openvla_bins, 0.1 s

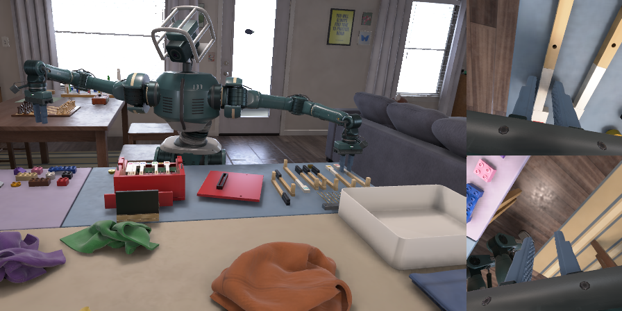R -789 -146 1459, -4 95 30, -88 -17 43, 28. L 483 58 1526, -4 95 29, -98 2 -19, 22. Base. Camera 507, 4 -95 -30

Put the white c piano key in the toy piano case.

128 128 128 128 128 128 66 128 128 128 128 128 128 0 128 128 128
